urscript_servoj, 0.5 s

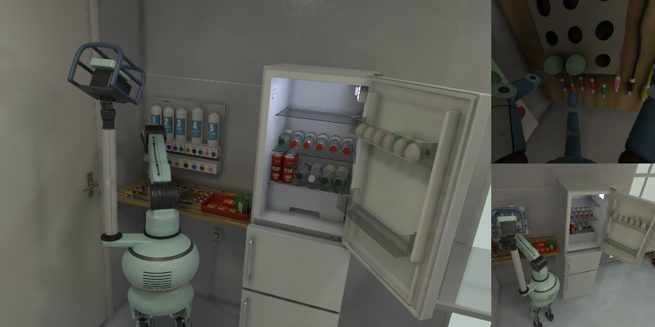R joints -14 48 61 -13 50 -95, 707 130 126, 32 -8 -94, -39 89 -21, 100, tips 0 -54 146, 97 56 127, -7 4 146. Torso joints 317. Base. Camera -1515 -152 925, 94 -13 -31, -11 -99 7
servoj([-0.2366, 0.8384, 1.0623, -0.2251, 0.8744, -1.6606])
rq_move(76)
set_thumb([0.000, -0.054, 0.146])
set_index([0.097, 0.056, 0.127])
set_middle([-0.007, 0.004, 0.146])
set_torso([0.317])
set_base([0.000, 0.000, 0.0000])

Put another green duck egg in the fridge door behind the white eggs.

servoj([-0.2384, 0.8833, 1.1116, -0.2496, 0.7839, -1.6177])
rq_move(75)
set_index([0.098, 0.056, 0.126])
